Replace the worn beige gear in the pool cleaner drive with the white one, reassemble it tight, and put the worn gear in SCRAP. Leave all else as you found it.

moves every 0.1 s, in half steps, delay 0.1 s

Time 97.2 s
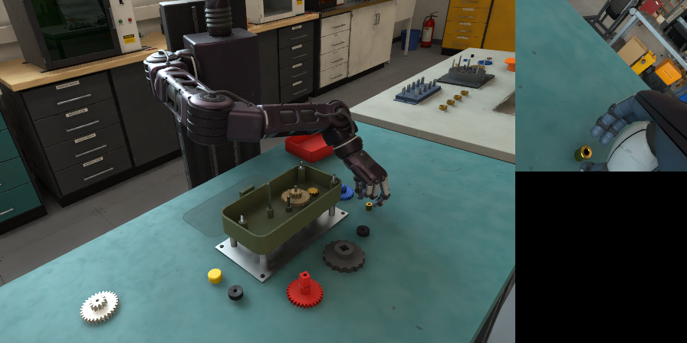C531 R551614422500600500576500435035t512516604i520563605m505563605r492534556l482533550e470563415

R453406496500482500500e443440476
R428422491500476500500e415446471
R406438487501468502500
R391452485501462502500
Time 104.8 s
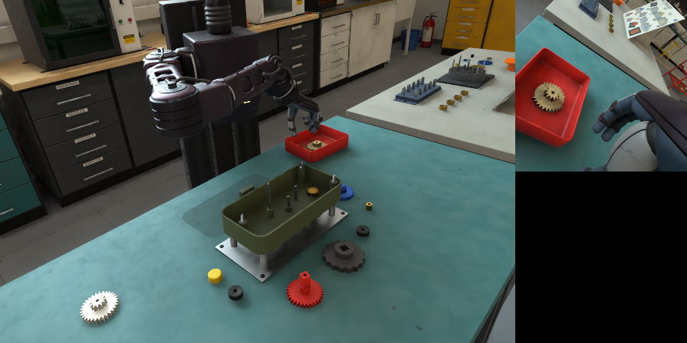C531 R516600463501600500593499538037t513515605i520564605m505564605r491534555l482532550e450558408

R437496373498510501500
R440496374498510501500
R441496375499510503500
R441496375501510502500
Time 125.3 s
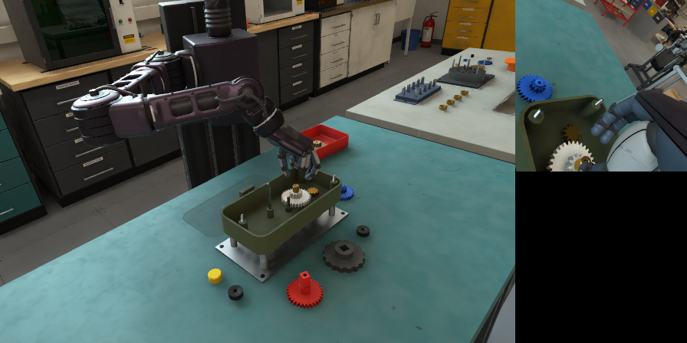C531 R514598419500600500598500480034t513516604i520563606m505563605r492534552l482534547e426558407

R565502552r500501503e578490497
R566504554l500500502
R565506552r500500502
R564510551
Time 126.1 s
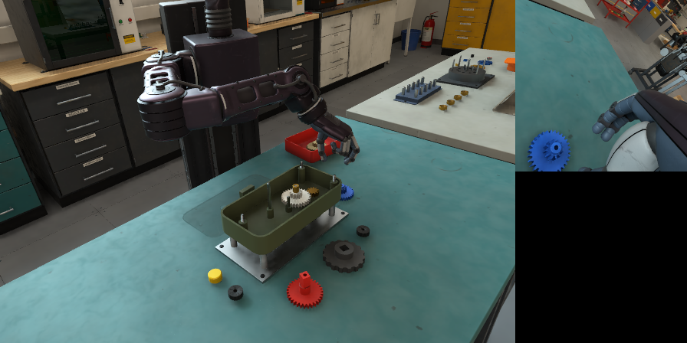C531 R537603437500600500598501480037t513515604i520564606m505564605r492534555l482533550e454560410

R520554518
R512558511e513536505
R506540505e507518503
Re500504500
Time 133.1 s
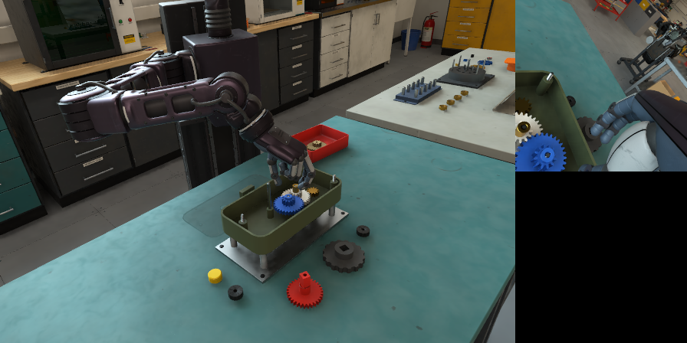C531 R507592393501600501597500476030t512518604i520560605m505561605r492533553l482532549e419556409

R510534387498496501500r500500502
R510538387497496499500
R509548399
R508558417496498501500r500501501l500500501
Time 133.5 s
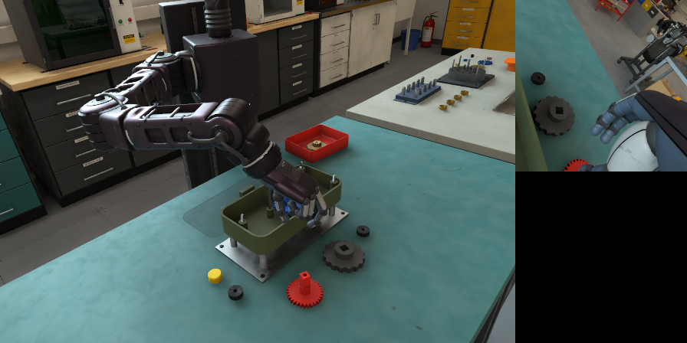C531 R509599371500600502598500479030t512518604i520560605m505561605r492533555l482532549e429562407

R506566445
R504564473
R502544492
hold
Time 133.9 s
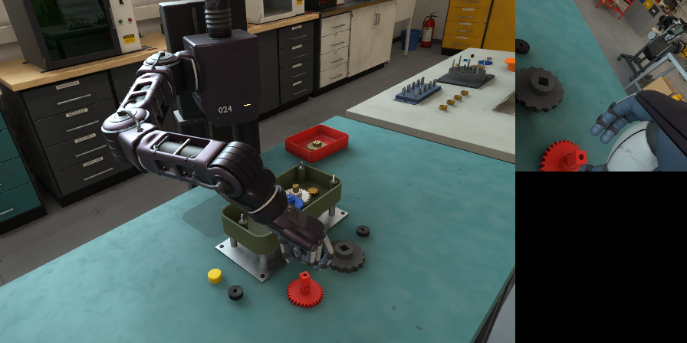C531 R510611363500600500598500479030t512518604i520560605m505561605r492534555l482532550e435569407

hold
hold
R501506502
R501516502e500502500
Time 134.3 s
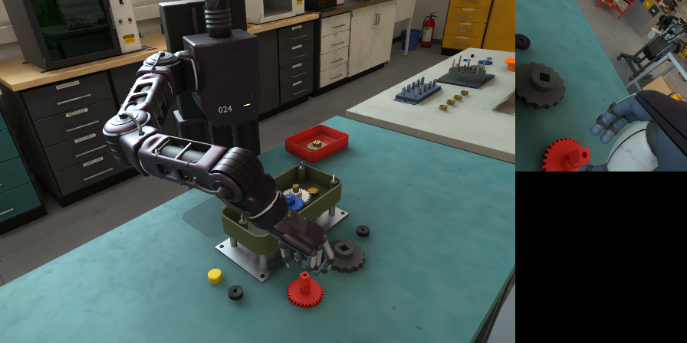C531 R510612363500600500598500479030t512518604i520560605m505561605r492534555l482532550e435569407

R502532503
R501540502
R502546503
R501542502t500505500i499495500m500495500
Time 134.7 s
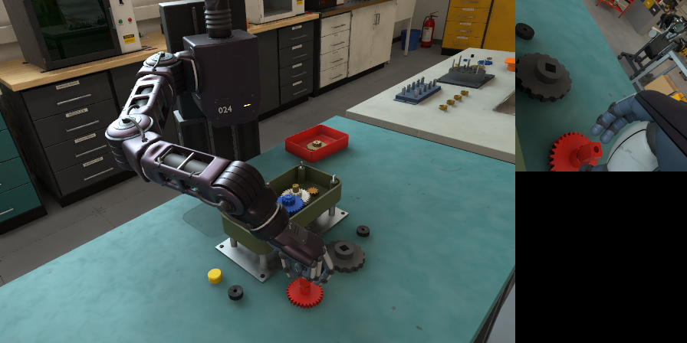C531 R510619363500600500598500479030t512518604i520560605m505561605r492534555l482532550e436572408

R499530503
R499516503i500495500m500495500
Rt500504500i500495500m500495500
Rt500504500i500495500m500495500
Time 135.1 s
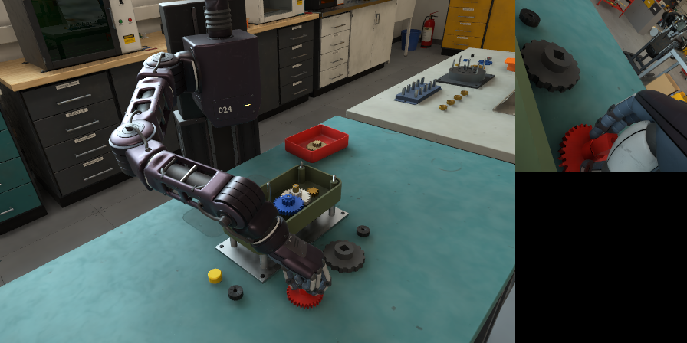C531 R510624363500600500598500479019t512523604i520555605m505555605r492534555l482532550e436575408

Rt500504500i500495500m500495500
R501498502t500504500m500494500
Rt500499500i500500499m500494500
R501494502t501505499i499497499m500498499
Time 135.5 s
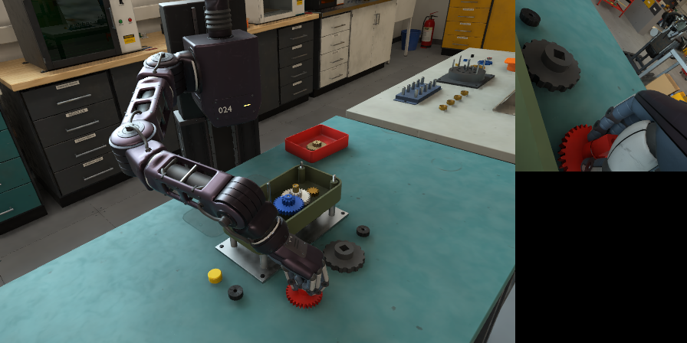C531 R510623363500600500598500479015t512523605i520552605m505550606r492534556l482532550e436575408

R501484502t501510497i499495498m500497497r500500498l501501498
R502460503t501512497m500498498
R501428504t500509497r500500497
R497404514l500500498e484448494
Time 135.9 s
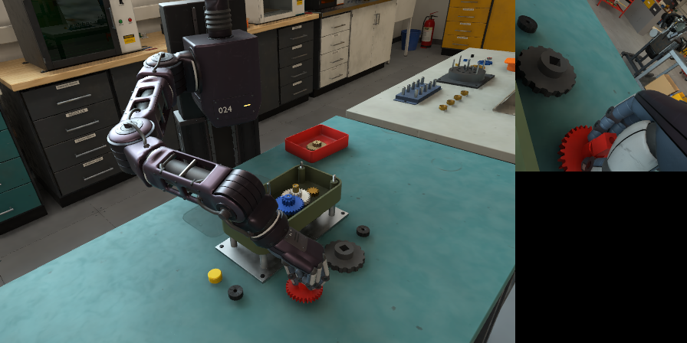C531 R510616363500600500598500479013t512525604i520551605m506551605r492534554l482533549e435571408

R492396527t501509498m500496498r500500498l500500498e471440496
R485402549i499494498r500500498
R479414568t502510497i499493498r499500498l500500498
R472426587t502511497i499492498r499500498
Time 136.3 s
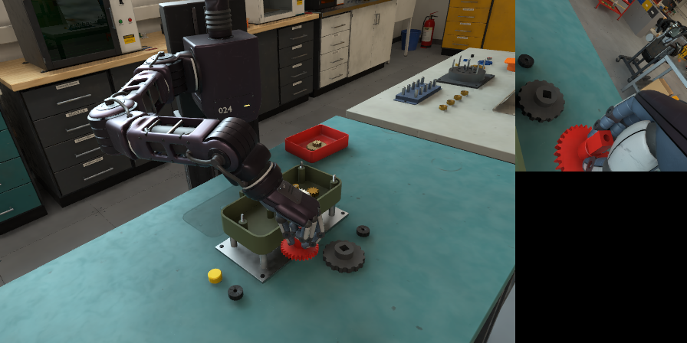C531 R507595373500600499598500479010t512527604i521552605m506548604r492534551l482533546e427560407

R466438603r500500498l500500498
R463448613t503510497i498490497m499497499r500501498
R462450618r500501498l500501498
R468470602503498501500e452480516
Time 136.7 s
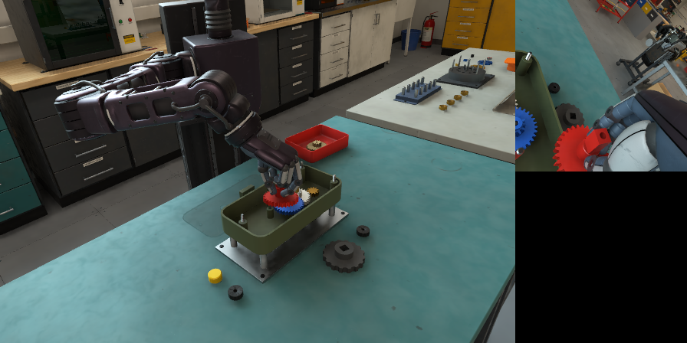C531 R500586392500600499598499479008t511528604i521552606m505546603r492534549l482534544e413555410

R480500570e466494511
R490518538e480502506
R499516516t504509498i498489497r500501499l500501499
R501504504
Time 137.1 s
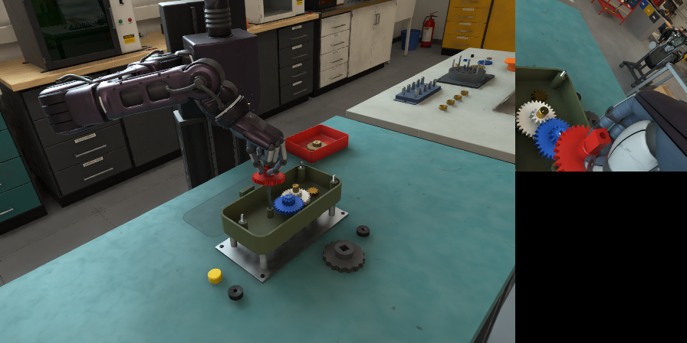C531 R497587402500600500598500479008t511528604i521552606m505545603r492535548l482535543e408554412

hold
hold
R500496500502500503500
R501494497
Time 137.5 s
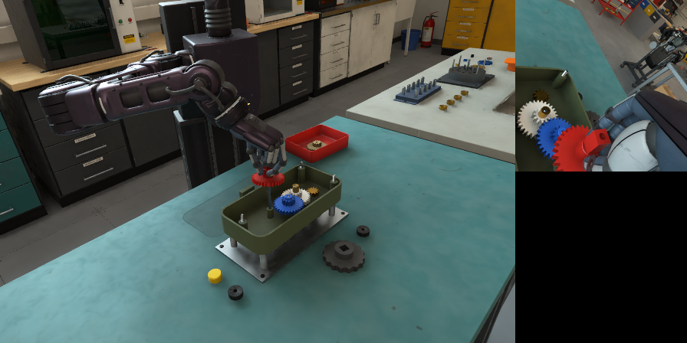C531 R496587401499600501598501480008t512527604i521552606m505545603r492536547l481535543e409554412

R502496499501498504500
R501502502
R501508502t505510497i497489496r500501500
R501510502
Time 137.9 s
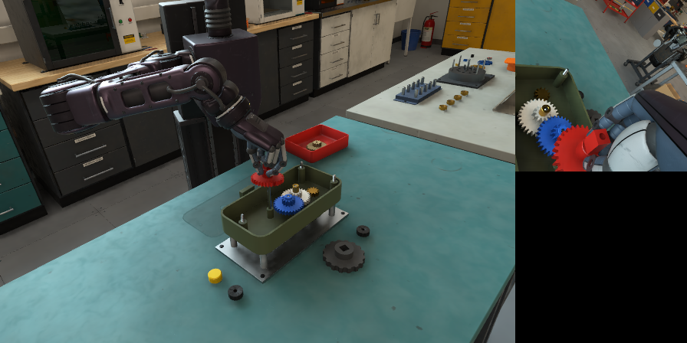C531 R496587401498600501598503481008t513527604i521552606m505545603r492536547l481535543e409554411

hold
hold
hold
R501522502
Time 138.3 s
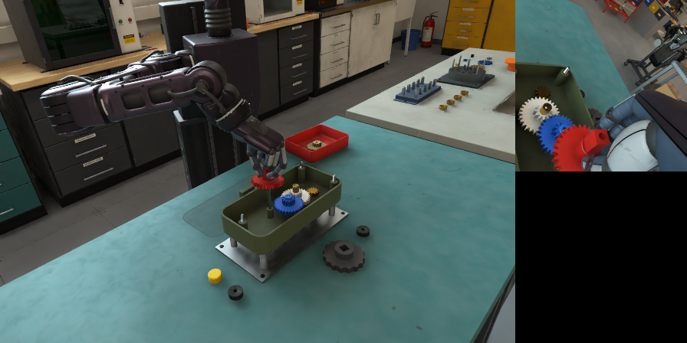C531 R496588401498600501598502480009t513527605i520552606m505545603r492536547l481535543e409554411

R501544502
R499560503
R498566504
R501552504500500500500
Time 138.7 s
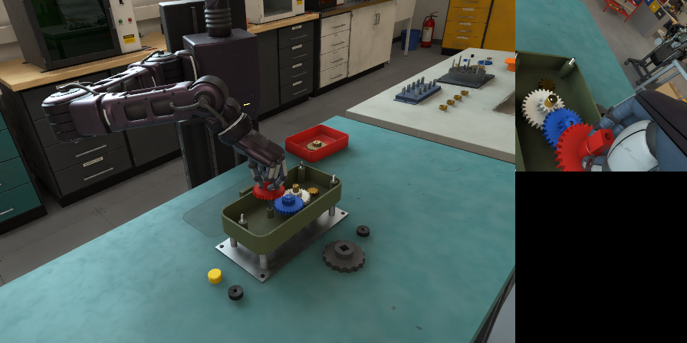C531 R496599400498600501598502480009t513527604i520552606m504545603r492536547l481535543e409559411

R500536507
R500518507
hold
hold
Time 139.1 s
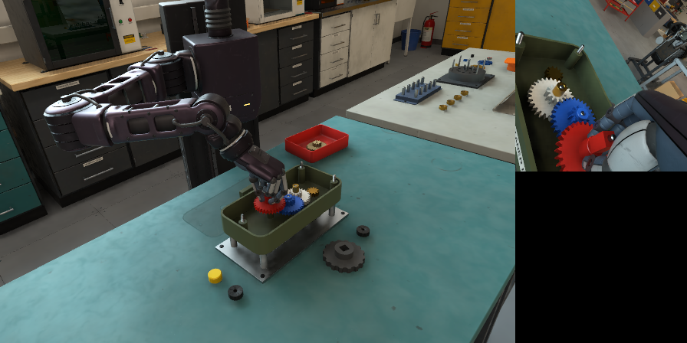C531 R496602401498600501598502480009t513527604i520552606m504545603r492536547l481535543e408562412

hold
R502498506t501505499i499495499
R502496506t500499500i500499500m500499500
R502494506t500498500i500502500m500502500
R501486504t501496500i500504500m500504500
R501458504t501491500i500509499m500512500r500500501l500500501
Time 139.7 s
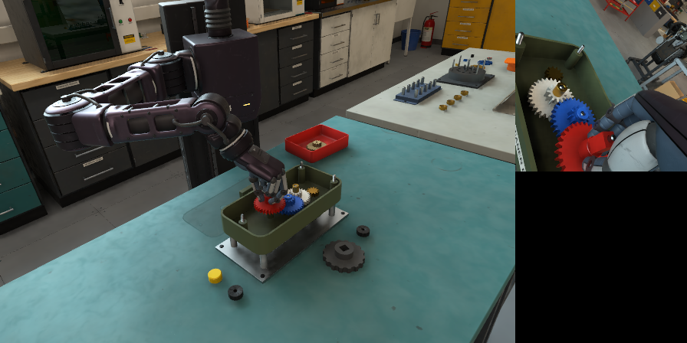C531 R496601401498600501598502480014t512525604i520555606m504548604r492536547l481535543e408561411

R501434504t500493500i499508499m500515501r500500503l501497503
R502446503i500505499m501513501r500499504l500499503
Ri500501500m501505501r500498506l501498505
Ri500499500m501500501
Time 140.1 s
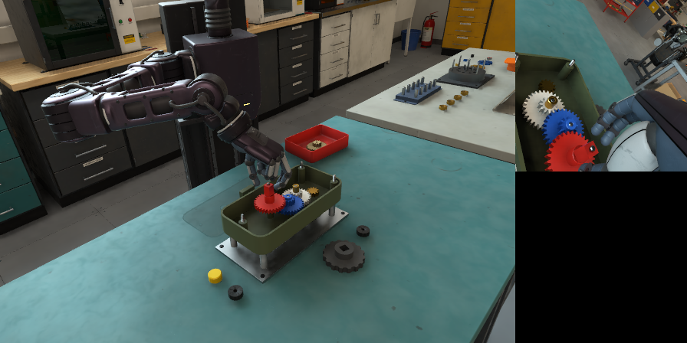C531 R496592401498600501598502480031t513518604i520562605m505562605r492535551l482534546e409557411

Rr500500502l500500503
Rr500500502l500500501
Rt500499500i500501500m500499500l500500501
Rt500493501i499508501m499492495
Rt500483501i496518501m499479480
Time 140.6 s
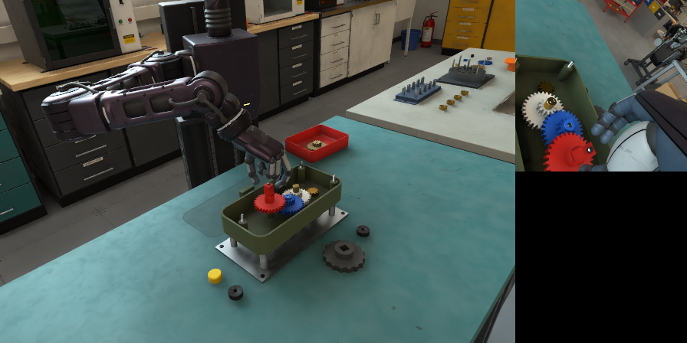C531 R496592401498600501598502480034t512514605i519566606m505556603r492534555l482533549e409557411

Rt500476499i496524499m499478468
Rt500478498i495520497m502486468r500499500
Ri496511498m502495479l500500501
Rm500498491
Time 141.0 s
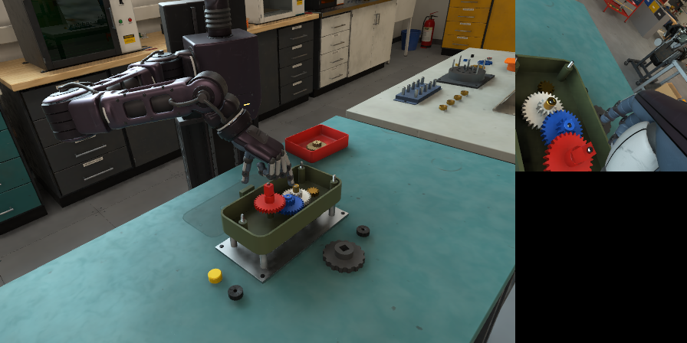C531 R496592401498600501598502480059t512491604i514588604m505537569r492534555l482533550e409557411

Rm500499495
Rm500500496
R500492510500496500500t500511501i499489501e492490503
R494480523500486500500i499488501
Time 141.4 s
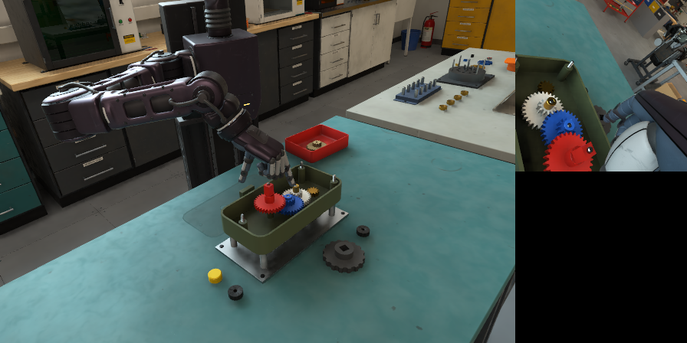C531 R496591402498600501598502482052t512495604i513581606m505537563r492533555l482533550e409557411

R486490551500468500500t500515501i500488500
R476522585499444498500t500506500i500497500
R467550607501428497500t500507500i500496500m500500499l500500499
R463560615502422499500i500496500l501500500
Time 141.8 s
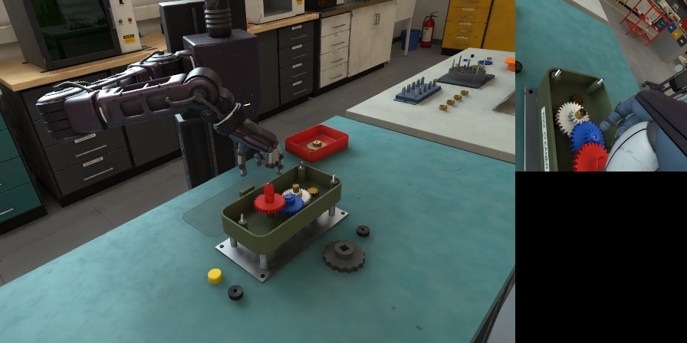C531 R491596418499600499598501521037t512505605i512573606m505537562r492533555l482533550e404560413

R465560616502422499500t500504500
R467562617502420499500e495534503
R471564600502432499500t500504500i500496500
R480566570502452499500t501500500i500501500m500500501
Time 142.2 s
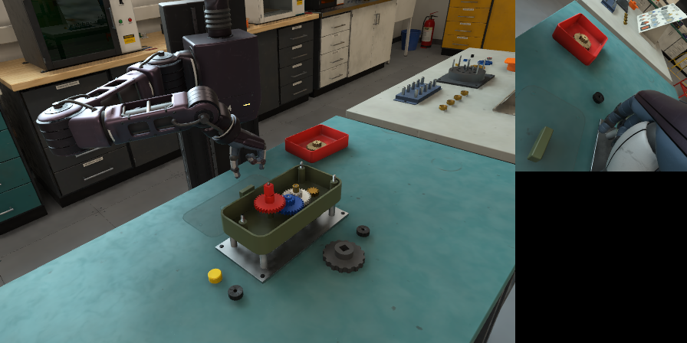C531 R484609439500600499576500564031t512509605i513569605m505537562r492533555l483533550e403567414

R488554540501474502500t500499500i500501500
R495528518
hold
hold
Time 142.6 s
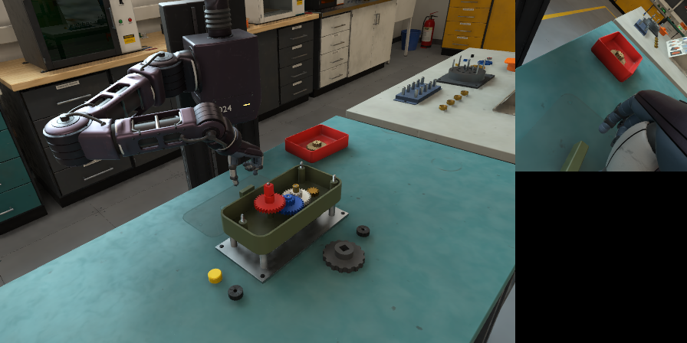C531 R483614442500600500571500570033t513508605i513571605m505537563r492533555l483533550e403571414

R501520502500496500500
R498538501500492500500
R498548501
R500544500t500505500i500495500
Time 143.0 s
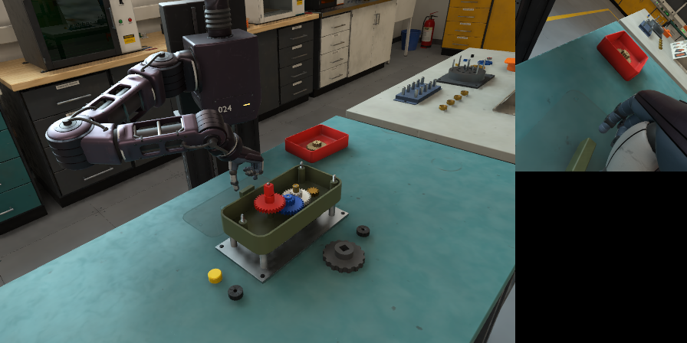C531 R483621442500600500569500573033t513508605i513570605m505537563r492533555l483533550e403574415

R501532502
R503516501t500505500
R501506502t500504500i500495500
R501502502t500504500i500495500
